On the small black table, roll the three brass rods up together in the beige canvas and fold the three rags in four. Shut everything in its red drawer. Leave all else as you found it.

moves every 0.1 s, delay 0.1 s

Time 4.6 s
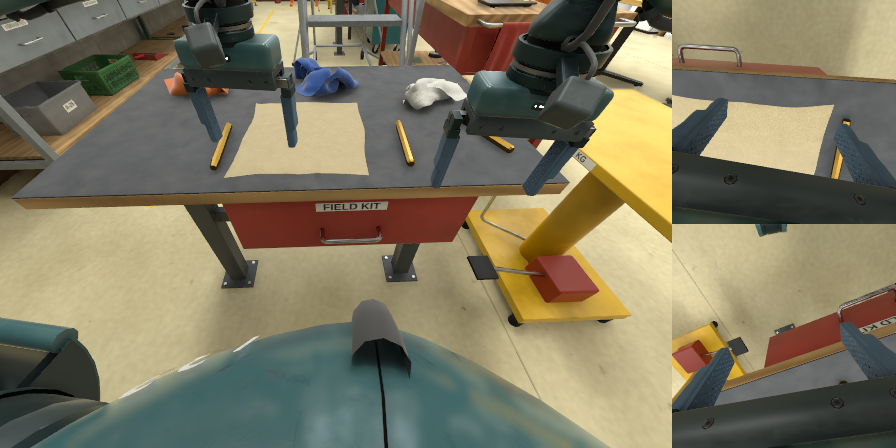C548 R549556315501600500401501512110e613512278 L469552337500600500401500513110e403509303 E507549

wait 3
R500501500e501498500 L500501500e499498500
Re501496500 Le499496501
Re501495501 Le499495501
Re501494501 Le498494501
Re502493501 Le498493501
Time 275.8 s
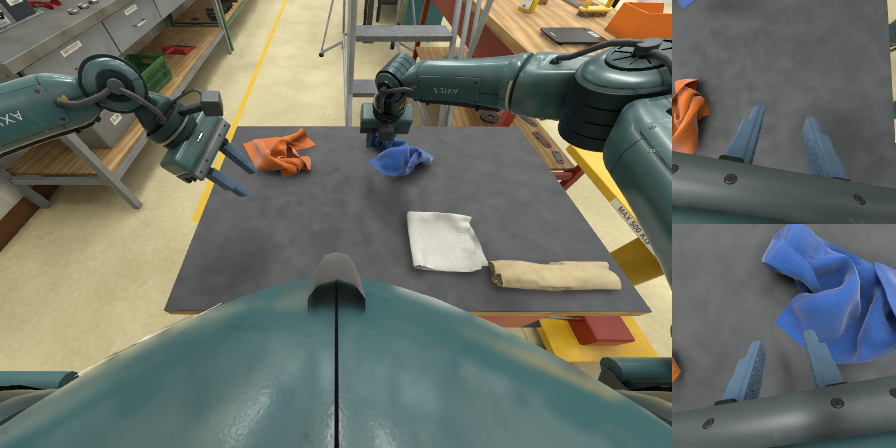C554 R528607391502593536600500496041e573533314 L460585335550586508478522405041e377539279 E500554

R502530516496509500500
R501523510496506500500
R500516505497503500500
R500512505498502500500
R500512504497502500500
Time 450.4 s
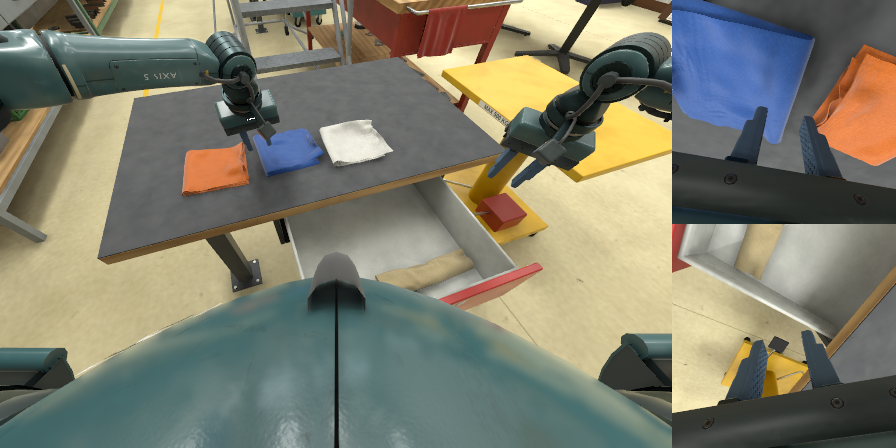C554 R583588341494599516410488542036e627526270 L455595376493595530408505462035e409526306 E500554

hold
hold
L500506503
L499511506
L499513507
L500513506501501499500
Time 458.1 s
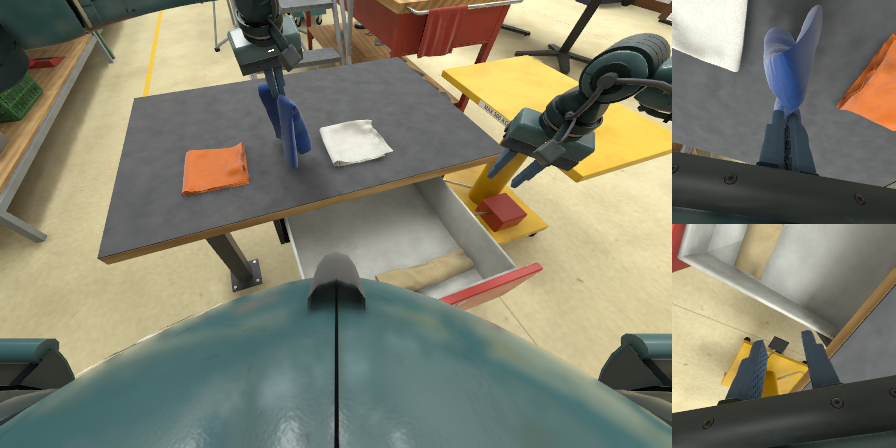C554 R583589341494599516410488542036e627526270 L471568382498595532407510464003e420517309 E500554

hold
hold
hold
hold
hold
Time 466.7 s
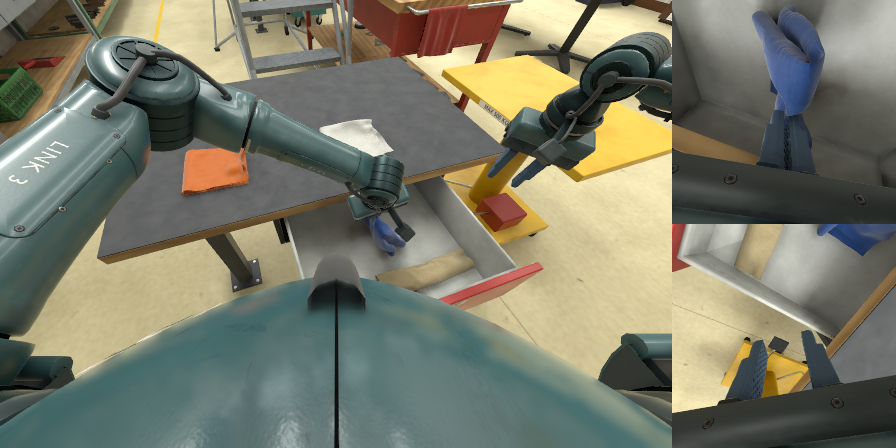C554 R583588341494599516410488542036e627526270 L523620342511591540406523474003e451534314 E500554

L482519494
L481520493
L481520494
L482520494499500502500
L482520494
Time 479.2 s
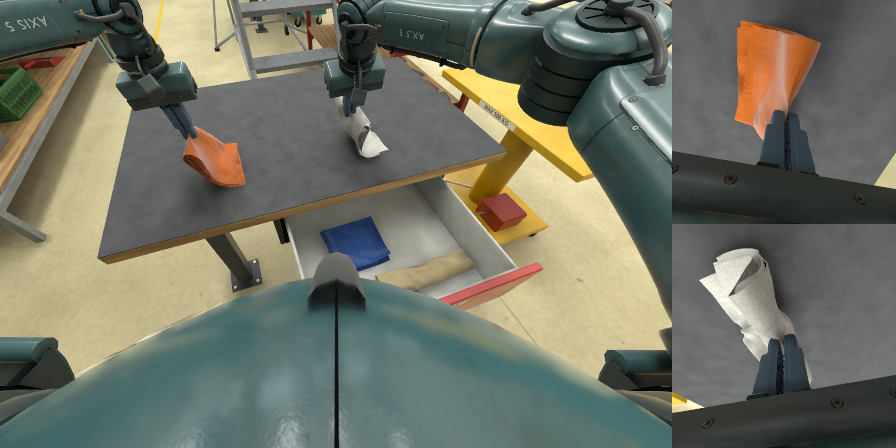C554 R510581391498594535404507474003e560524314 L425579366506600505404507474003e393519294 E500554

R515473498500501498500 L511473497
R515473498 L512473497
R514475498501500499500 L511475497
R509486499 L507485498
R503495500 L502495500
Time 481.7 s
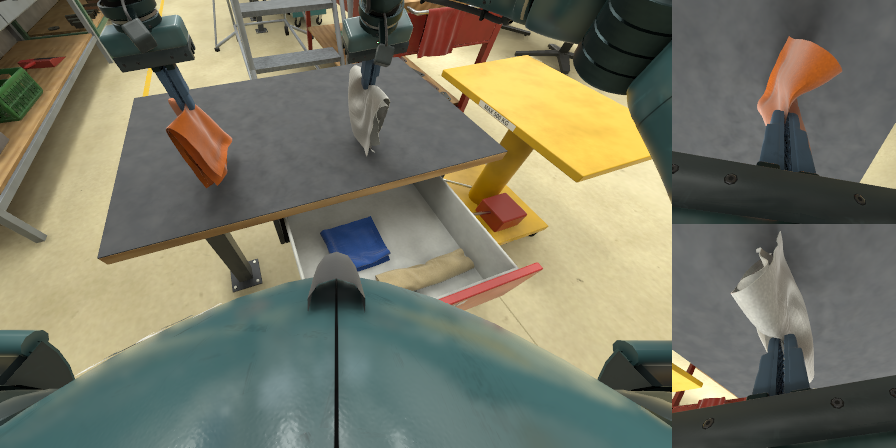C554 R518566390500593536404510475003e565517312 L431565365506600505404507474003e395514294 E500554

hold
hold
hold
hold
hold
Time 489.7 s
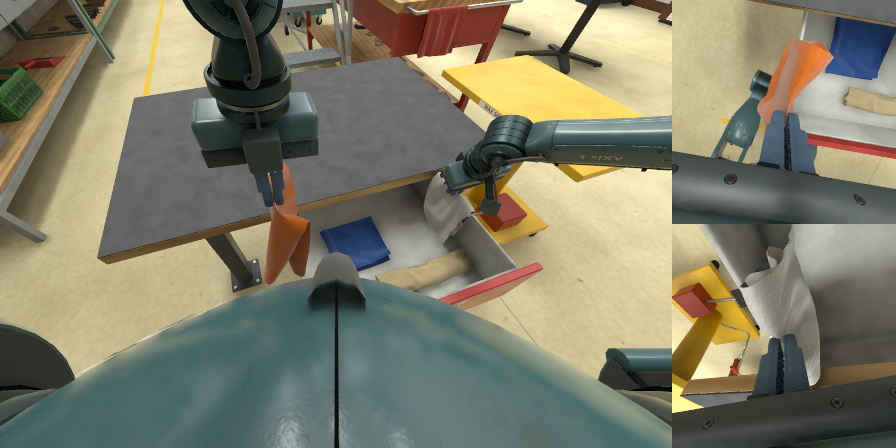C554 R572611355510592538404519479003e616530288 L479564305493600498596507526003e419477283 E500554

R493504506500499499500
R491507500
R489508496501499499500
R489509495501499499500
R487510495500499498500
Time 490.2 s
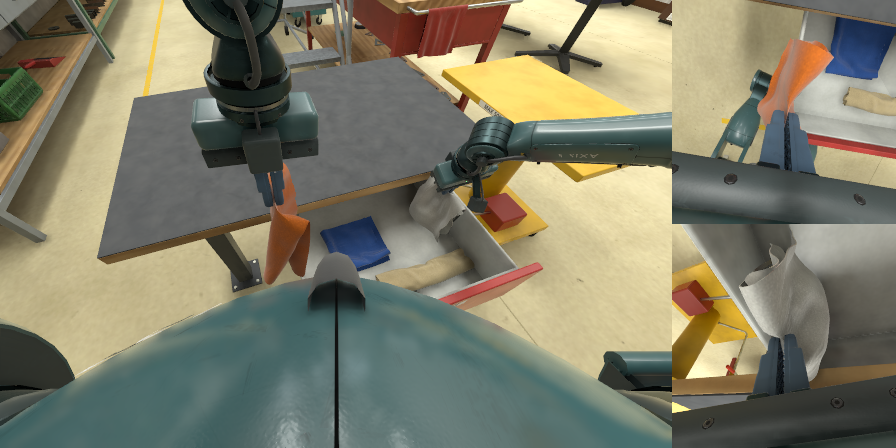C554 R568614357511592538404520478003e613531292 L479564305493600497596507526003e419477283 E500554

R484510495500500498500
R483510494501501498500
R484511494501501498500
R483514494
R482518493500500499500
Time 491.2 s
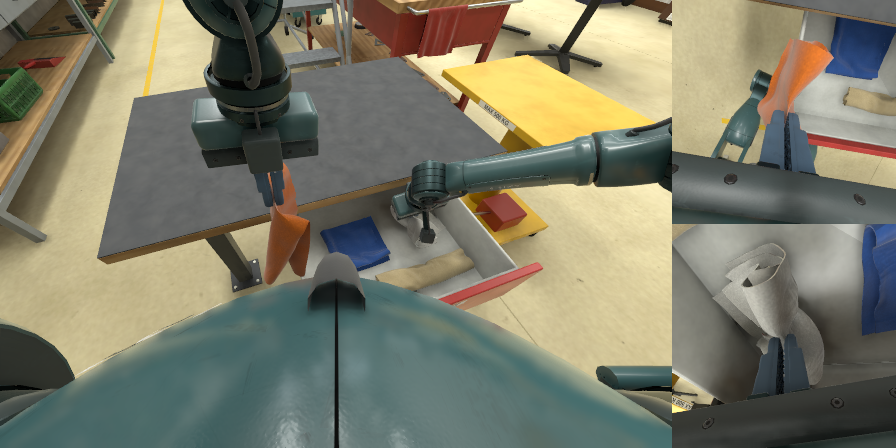C554 R549630351516591539405525480003e599541303 L479564305493600498596507526003e419477283 E500554

R483519494
R486516495e486510506
R489511496500499501500e491505504
R491510496
R492510496500499502500
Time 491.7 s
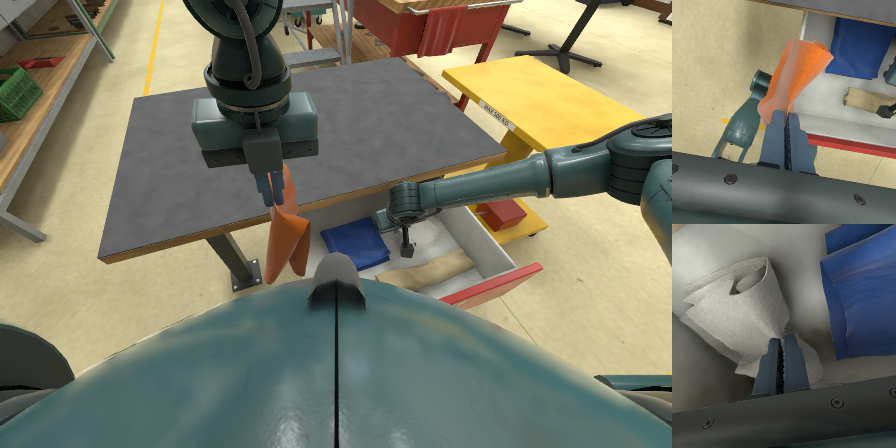C554 R541640348515591540405525479003e591548306 L479564305493600497596507526003e419477283 E500554

R491509497
R491509497499500501500
R494506498499500501500
hold
hold
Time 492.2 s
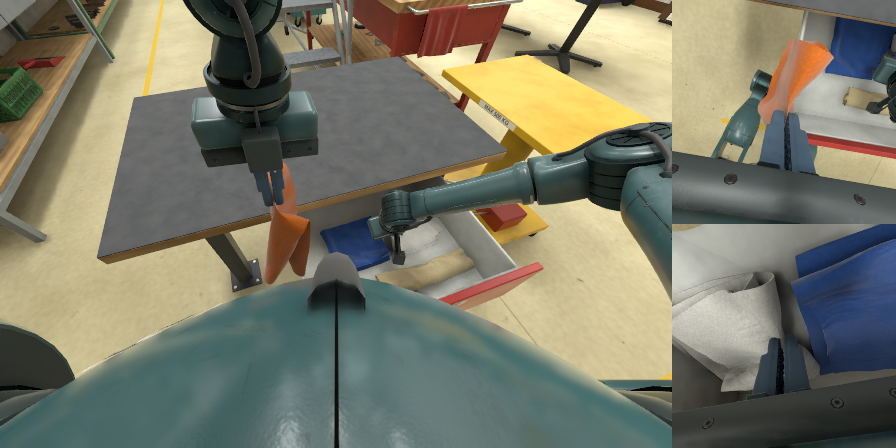C554 R537644346513591539405523478004e589550307 L479564305493600498596507526003e419477283 E500554

hold
hold
R499500500499499502507
R498500500499498504517
R497500500499498505500
R497501499498498505509
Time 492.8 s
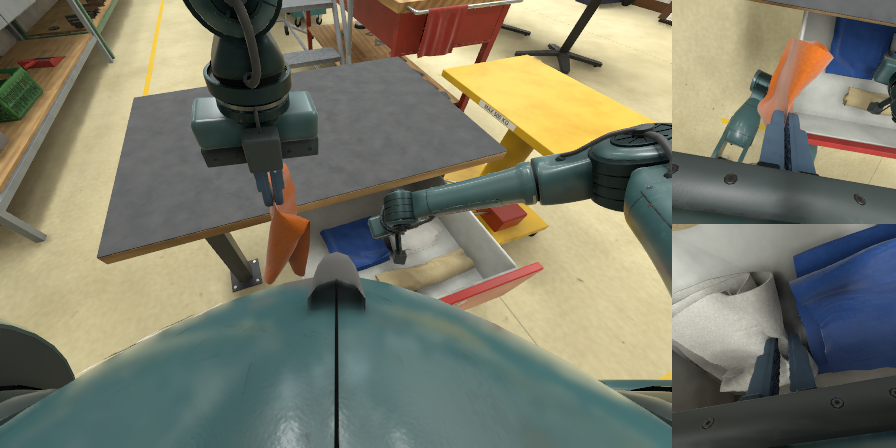C554 R536644346508592538405519476019e591550306 L479564305493600497596507526003e419477283 E500554

R496501498498498506500
R495500498498498506504
R495499498498498506500
R495499498498498506500
R494499498499498506500
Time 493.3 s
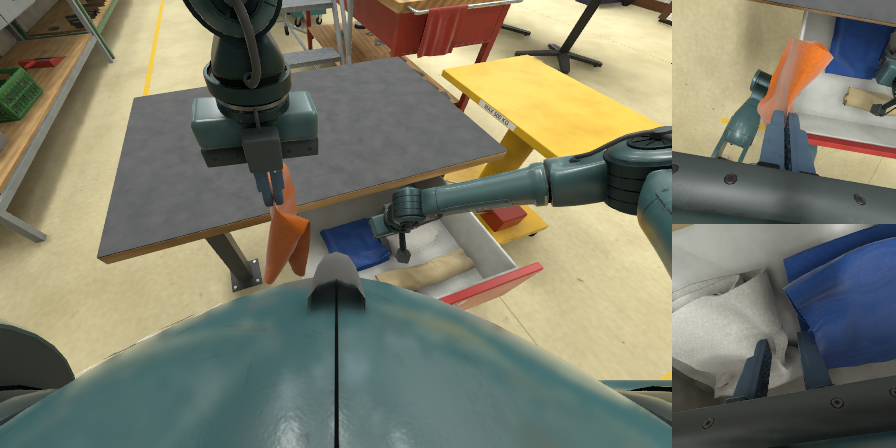C554 R534644346498594535404509473028e593550305 L479564305493600497596507526003e419477283 E500554

R494499497499498504500
R494499497499498503500
R494498498499499503500
R496492497
R499486497
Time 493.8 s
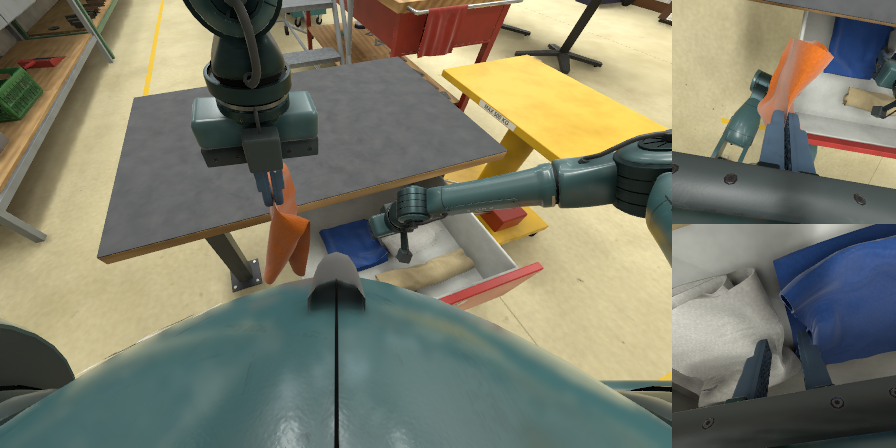C554 R531643344490594533405500469028e596549304 L479564305493600497596507526003e419477283 E500554

R501483497
R502482497
R509480496497500499500
R517478495495500499500
R522477494495500499500
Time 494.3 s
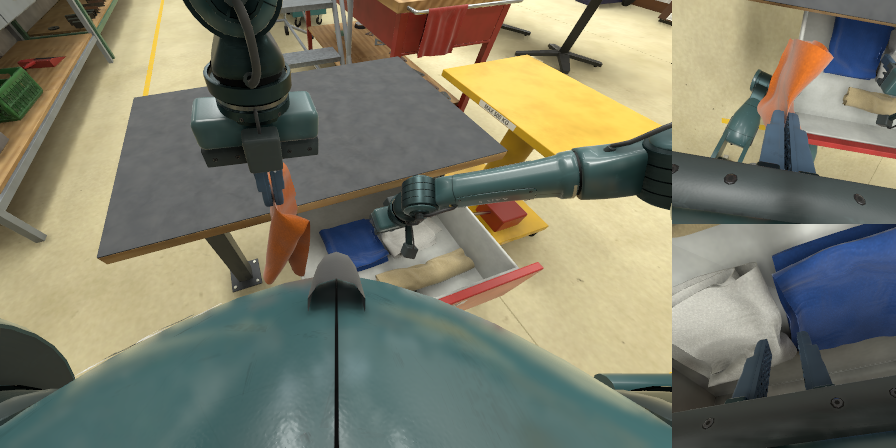C554 R533634342490594531405500470028e599544303 L479564305493600497596507526003e419477283 E500554

R522477493495500498500
R521478493494500498500
R522478494494500498500
R522477494494500498500e515482487
R520479494495499498500e511484489
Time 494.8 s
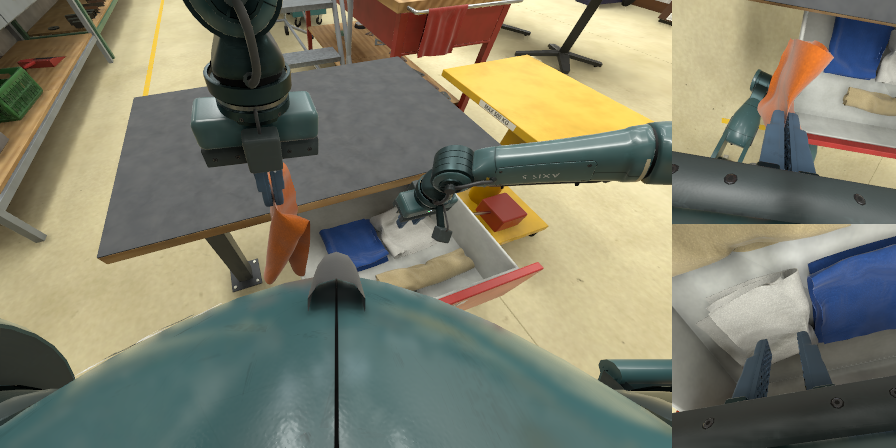C554 R546620338493598520405500470028e610533295 L479564305493600497596507526003e419477283 E500554

R512488496497500499500
R504496499
R501499500499500500500
hold
hold
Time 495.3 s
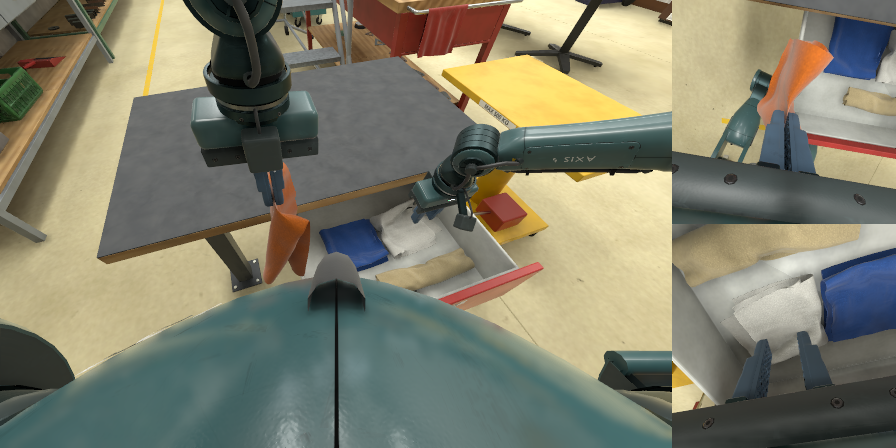C554 R550615337494598516405499469028e612531293 L479564305493600498596507526003e419477283 E500554

hold
R501502501501500499495
R510508506501501493500
R519514511502501487490
R523517514503501485500
R523518514503501485495
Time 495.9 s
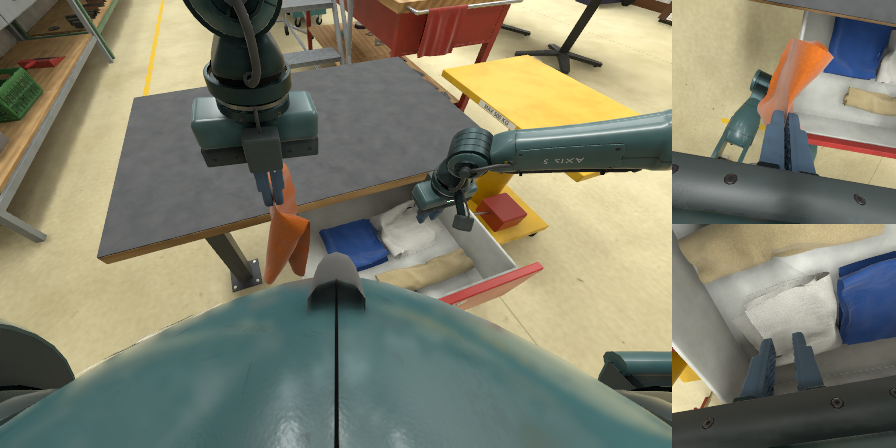C554 R556620340507598519405512470018e608532296 L479564305493600498596507526003e419477283 E500554

R524518514503501485500
R523517514503501485487
R518518512502501487500
R513520510502501489500e485515510
R511521510502501490500e488521507
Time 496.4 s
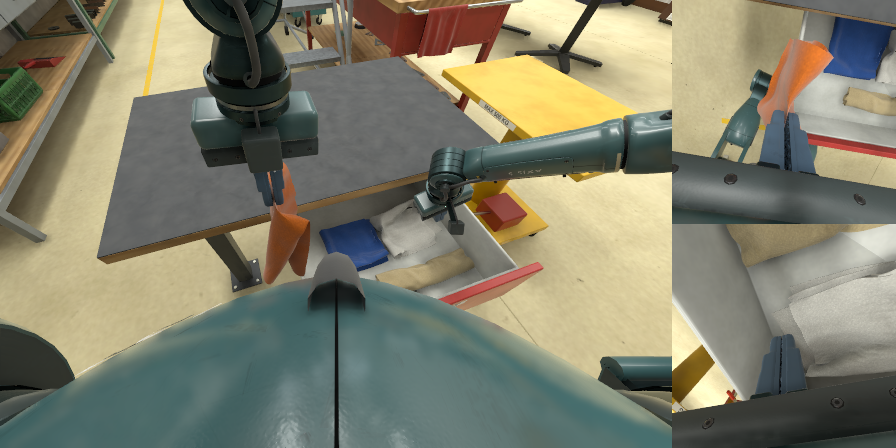C554 R567630348532592522411538473000e600537302 L479564305493600498596507526003e419477283 E500554

R511521509502501490500
R510521509502501490500
R510521509502501491500
R507516507501501495500
R503512504501500498500
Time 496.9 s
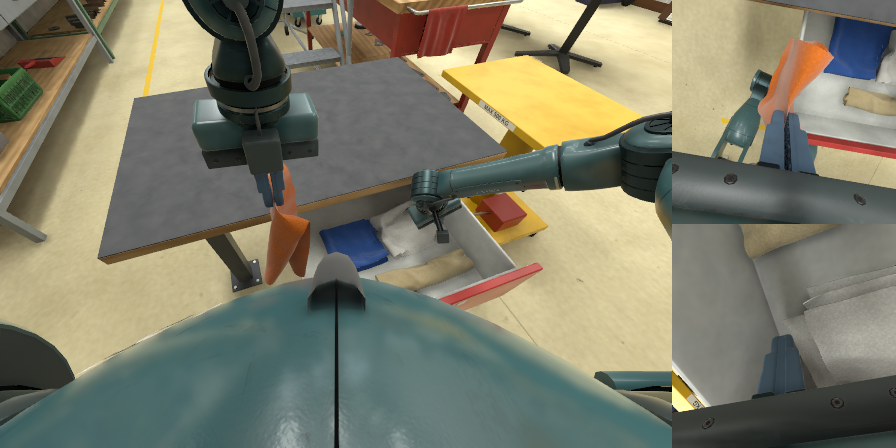C554 R572640352547585525418552476000e593545306 L479565305493600497596507526003e419477283 E500554

R501510503
R501509502500500500500e499510499
R501505502e501508498
hold
hold
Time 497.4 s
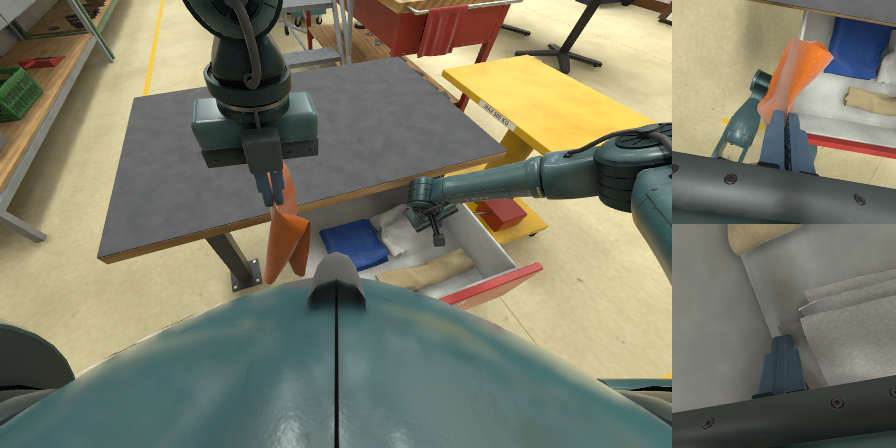C554 R573645354549584525419554477000e591550306 L479564305493600497596507526003e419477283 E500554

hold
R499503500
R499506500
R500505500
hold
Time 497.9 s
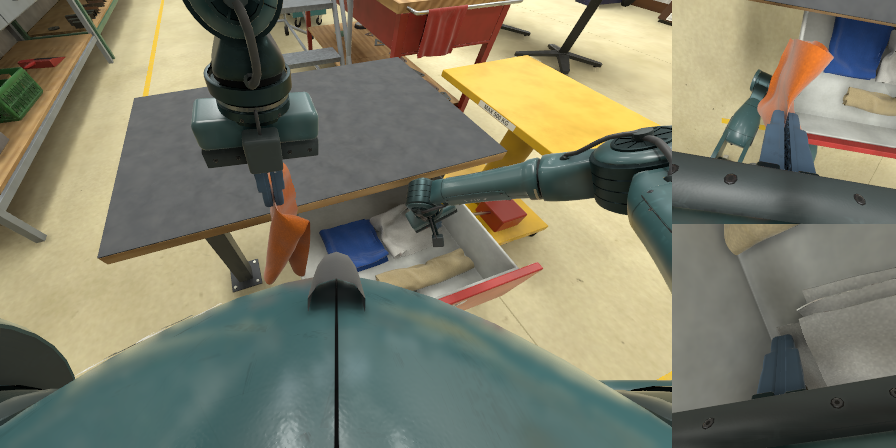C554 R573646354549583525419555477000e591551306 L479564305493600498596507526003e419477283 E500554

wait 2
R500504496
R500504492
R500504489
R500504489
R500504490
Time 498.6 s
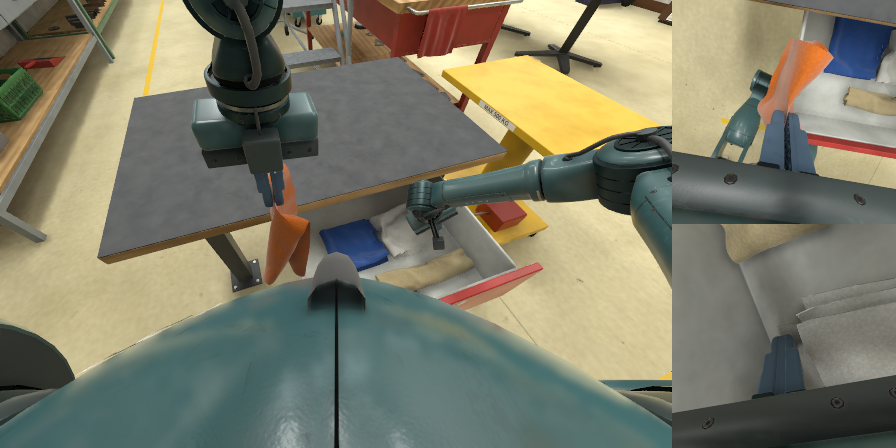C554 R573646352549583525419555477000e592550305 L479564305493600498596507526003e419477283 E500554

R500504491
R500504491
R500504490
R499504490
R499504491
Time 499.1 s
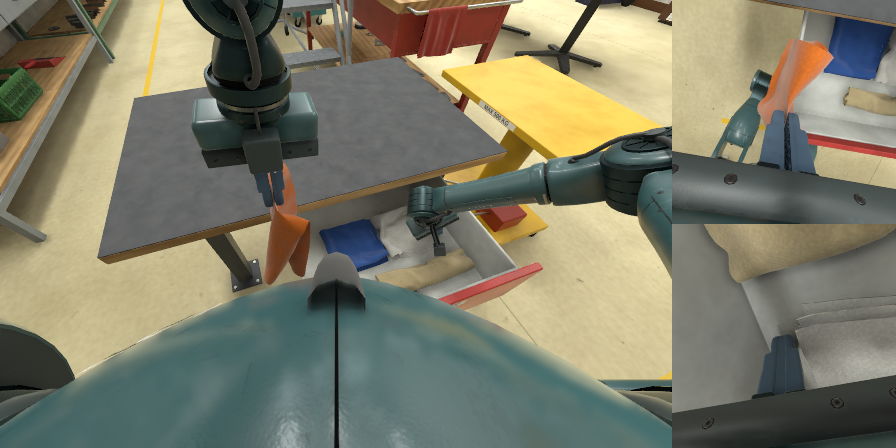C554 R572646348549583526419554477000e593550305 L479564305493600498596507526003e419477283 E500554

hold
hold
hold
R501500498 L503500502500504500500
R501496498 L505500504500508499500
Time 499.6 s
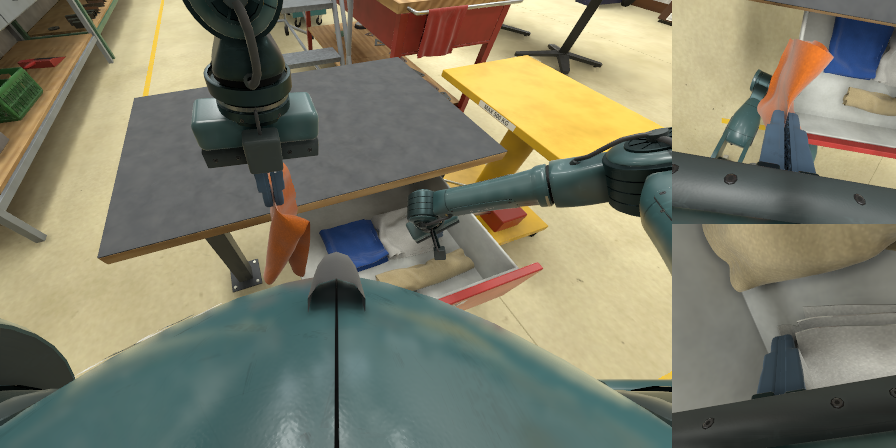C554 R572646346549583525419554477000e594550305 L480564305493600498597507525003e420477283 E500554

R501492499 L505500504500509499500
R499488499 L504500504500509499500
R498481497500500503500 L504500503500510499500
R496474495500499506500 L505500503500511499500
R495471494500499507500 L506501504500512499500
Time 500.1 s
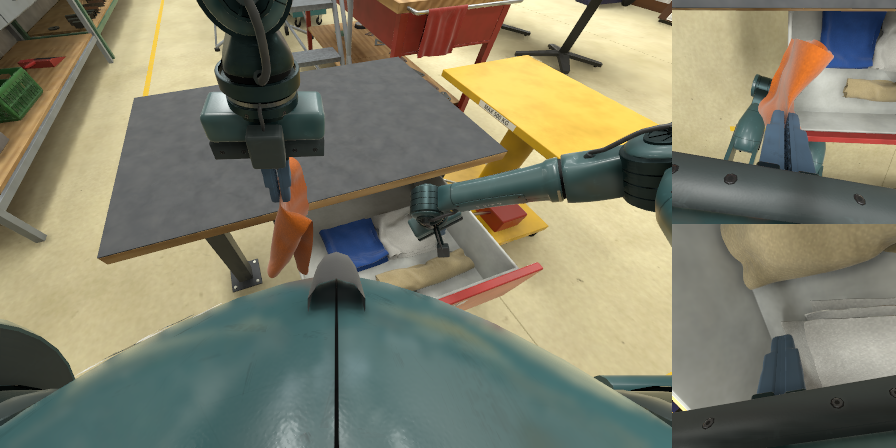C554 R572639345546585525418552477000e599544302 L482564307495600498600505507003e419480286 E500554

R494471493500499507500 L506502505500514500500
R494471493499499507500 L507502506499515500500
R495471493500500508500 L507502506499515499500
R498473495501504510500 L506503505500514499500
R502474495502508512500 L506503505500514499500
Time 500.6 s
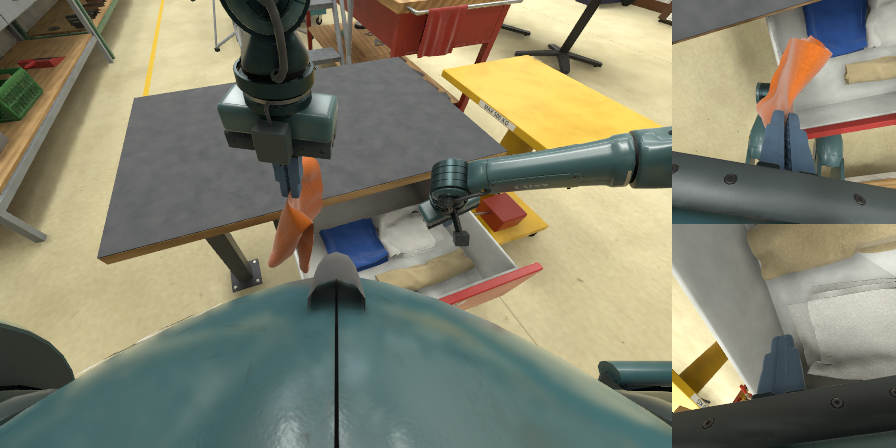C554 R569624341535590526412541475000e607536297 L485565309496600499599504484003e421483290 E500554

R503475495502510513500 L507502505500515500500
R503475495503511513500 L507502505500515500500
R503475496503511512500 L506502505500515499500
R504474495502510513500 L506502506500515499500
R504474495502510513500 L506502506500514499500
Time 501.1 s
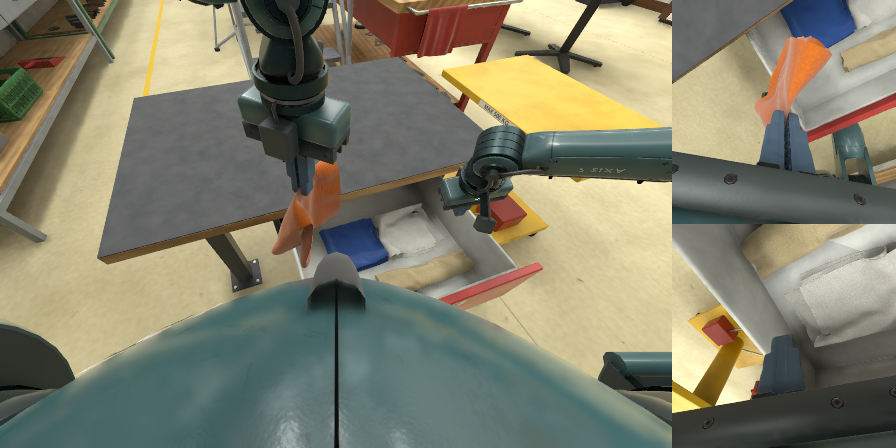C554 R570609338516595526402517496000e621531282 L489567312497600499589502454003e422487294 E500554

R504476496503510512500 L507502505500514500500
R502484497502510511500 L506502505500515500500
R502490498501510510500 L506502505499515499500
R502494498500510508500 L506503505499514499500e505504505
R502494498500510508500 L507504506500514500500e506504505
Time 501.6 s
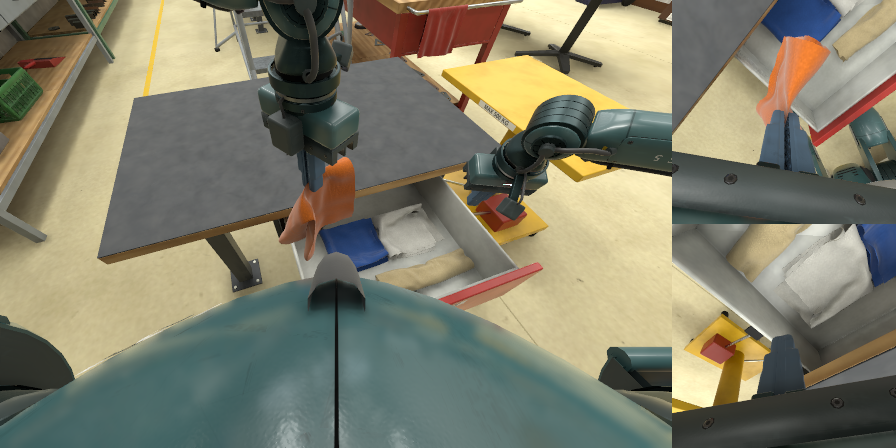C554 R572599336500596528401496515000e627531272 L492568315498600499573501432003e424490298 E500554

R502494498500510509500 L506509506500514500500e506508507
R503494498500510509500 L505514507500513499500
R502493499501510509500 L505517508500513499500
R502494498501510508500 L505517508500513500500
R502494498500511508500 L506517508501513500500
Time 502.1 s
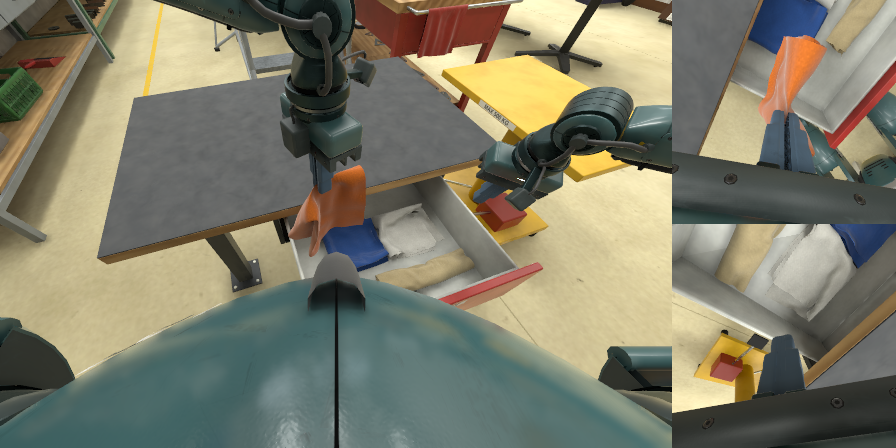C554 R573596335490595529408480533000e630532265 L496574319499600499554500416003e427496302 E500554

R502494498500510509500 L506517508501512499500
R502494498501510509500 L505517508500512499500
R503494498501510509500 L504518508500512499500
R502494498500510508500 L502520507500508500500
R502493498500510509500 L500523506
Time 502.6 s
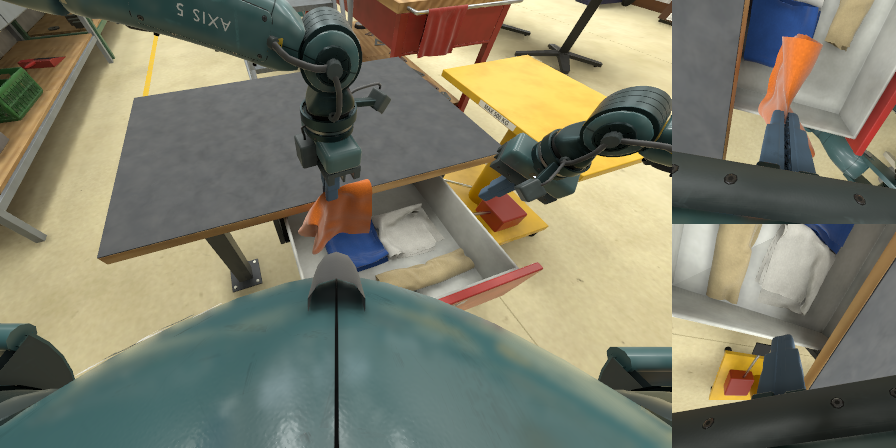C554 R574593334481593533419467548000e632533259 L498582323500600500535500406003e429502306 E500554

R502493498500510509500 L498525506
R502494498500510508500 L498525505
R502494498501510508500 L498525505
R502494498501509508500 L498523505
R502496499500506505500 L498514503
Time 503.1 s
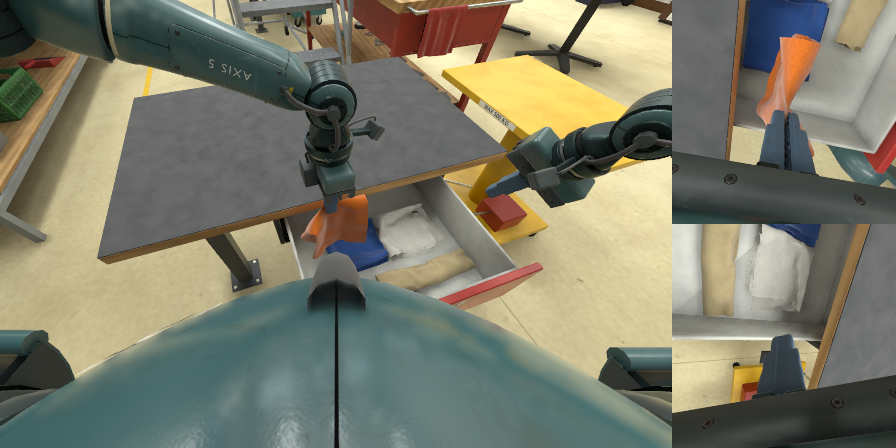C554 R575589333473588538438454563000e634534251 L498597326500600500533500406003e432511310 E500554

R501499500500502502500
L500500500
hold
hold
hold
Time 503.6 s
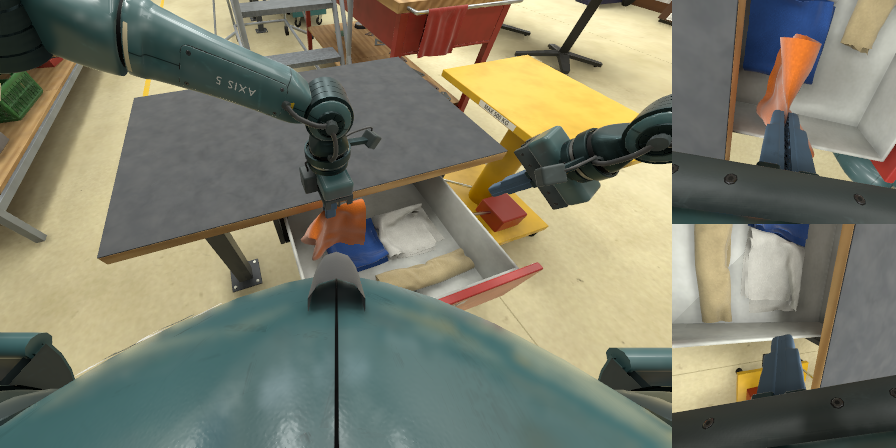C554 R576588333471587539441451565000e634534250 L497599327500600500533500406003e432511310 E500554

hold
hold
hold
hold
hold
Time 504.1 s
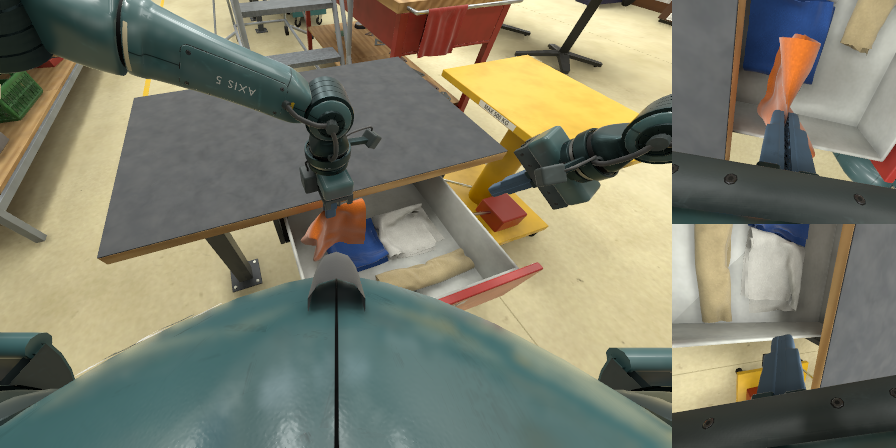C554 R576588333471587539441452565000e634534250 L497599327500600500533500406003e432511310 E500554

hold
hold
hold
hold
hold
hold
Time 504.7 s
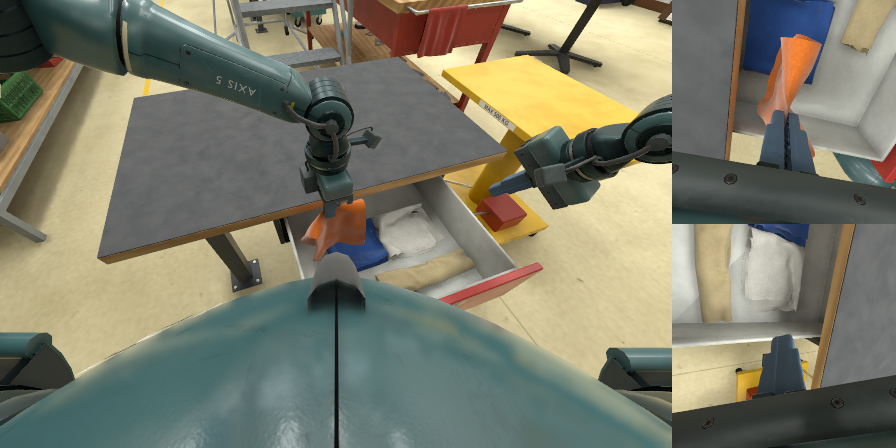C554 R576588333471587539441452565000e634534250 L497599327500600500533500406003e432511310 E500554

L499505503
L498510506
L497511508e503505502
L497511508
L497511507
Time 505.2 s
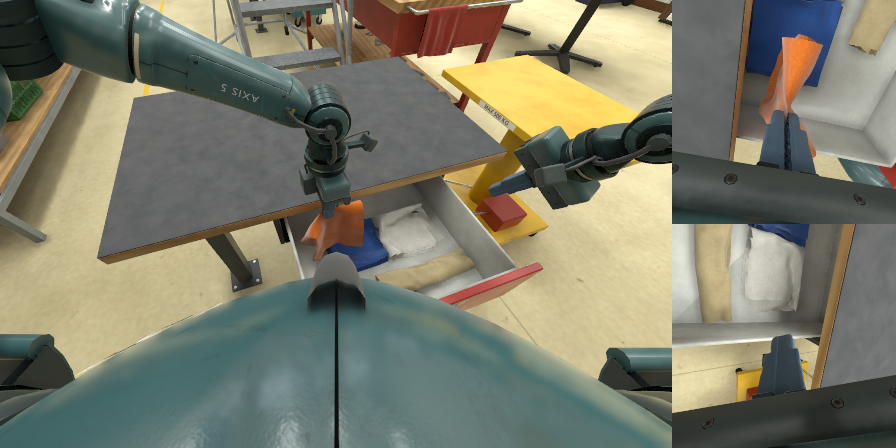C554 R576588333471587539441452565000e634534250 L496603329500600500533500406003e432513311 E500554

L498511506
L500510502
L501510496
L502511493
L503511493
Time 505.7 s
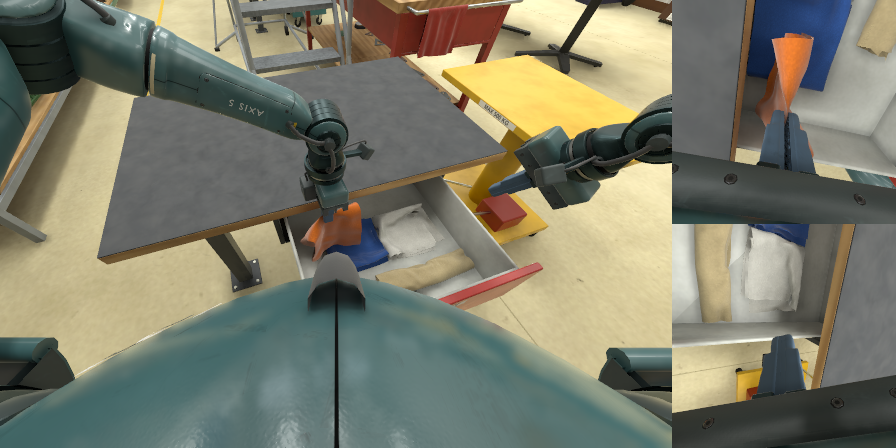C554 R576588333471587539441452565000e634534250 L496610330500600500533500406003e433517312 E500554

L503510493
L503510492
L504511489
L505512486
L505512484
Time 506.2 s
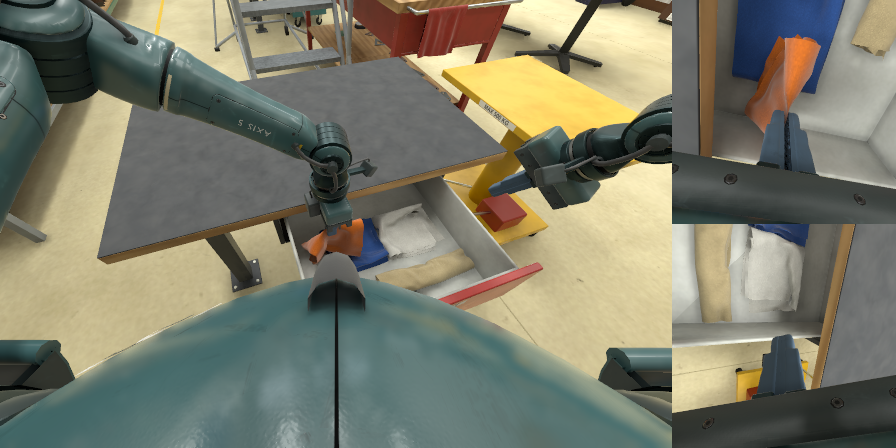C554 R576588333471587539441452565000e634534250 L498615325500600500533500406003e436519313 E500554

L505513484
L505513485499500500500
L505513487498500499500
L505512488497501499500
L504512487497501499500
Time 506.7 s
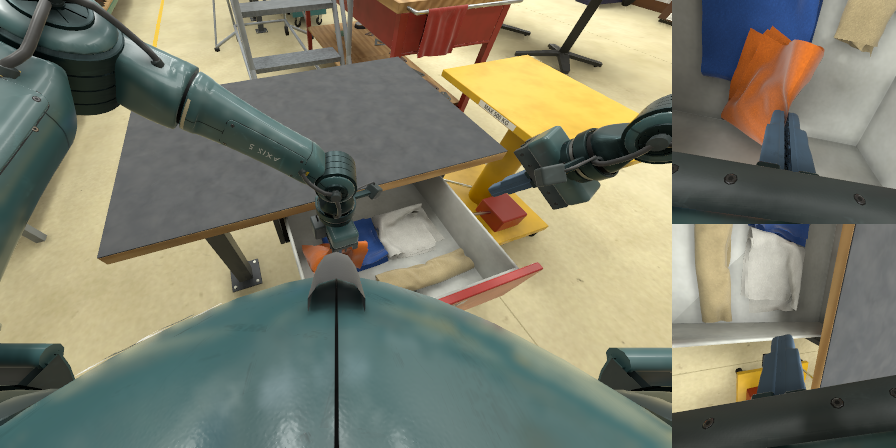C554 R576588333471587539441452565000e634534250 L501622316501600497533497406003e440524314 E500554

L504513487497500499500
L504513488497500498500
L505513488496500498500e505508501
L504513488496500499500e505509501
L504513488496500499500
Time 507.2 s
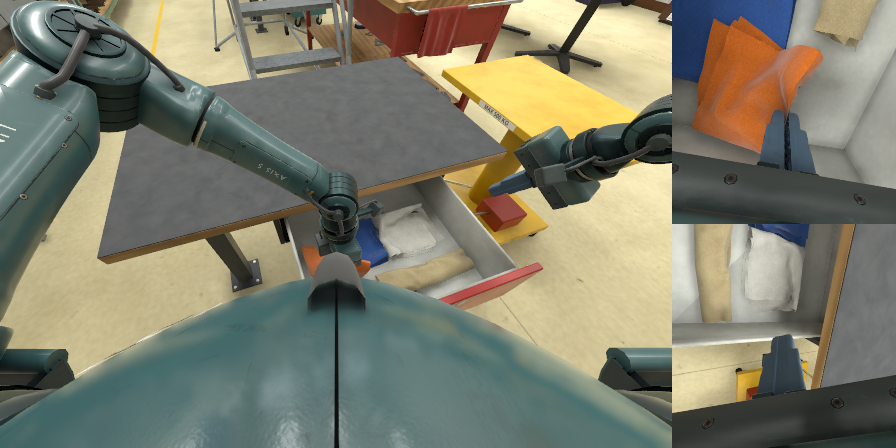C554 R576588333471587539441452565000e634534250 L503629310503600491533491406003e441528315 E500554

L504513488496500498500
L504513488496500498500
L504512489496500499500
L503508493497500499500
hold
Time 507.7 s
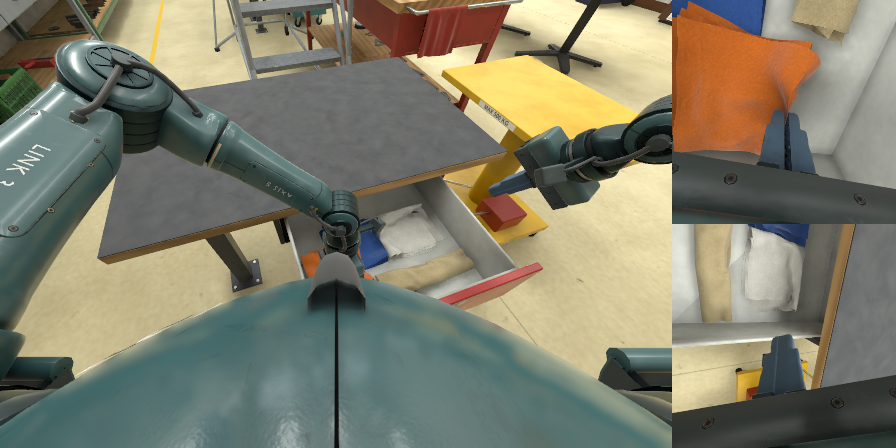C554 R576589333471587539441452565000e634534250 L505636304505599484533483407003e443535315 E500554

hold
hold
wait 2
L501503496498500500500
L503507492496500499500
L504509490496500498500
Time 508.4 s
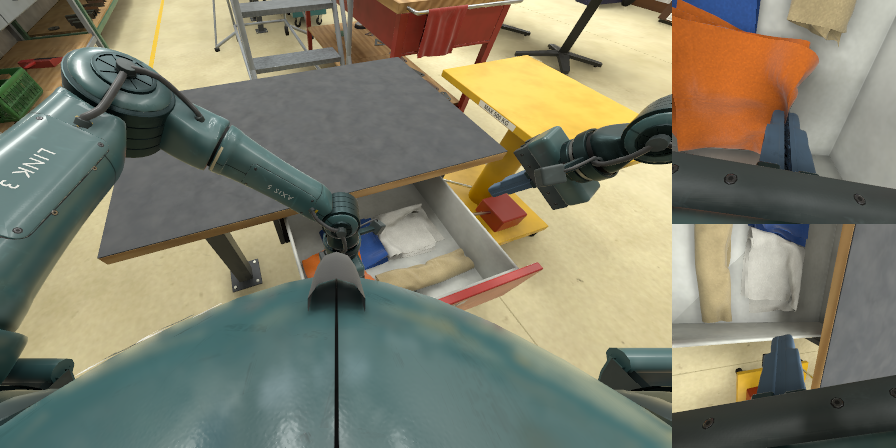C554 R576589333471587539441452565000e634534250 L506637303506598482533481407003e443536315 E500554

L504508490496500498500
L503508490495500498500
L503507491495500498500
L503507491496500499500
L504505492497501499500
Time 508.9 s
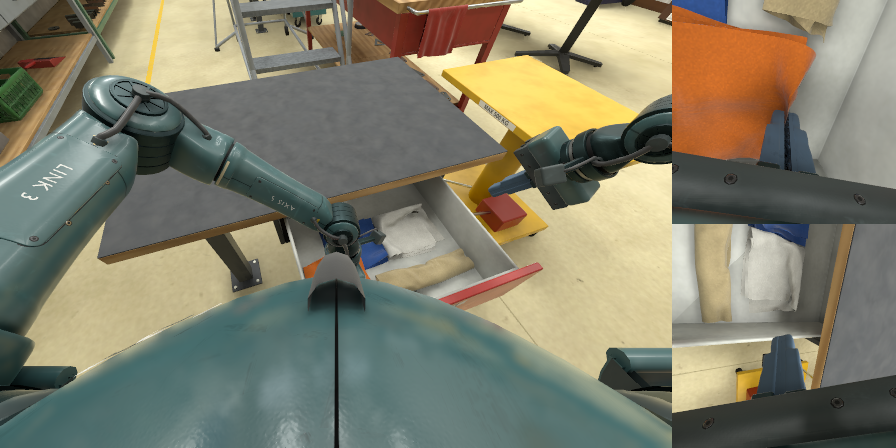C554 R576589333471587539441452565000e634534250 L508641298509596474532472409003e442542315 E500554

L504504492497501499500
L503504493497500499500
L503505492497500499500
L503504493497500499500
L502502496
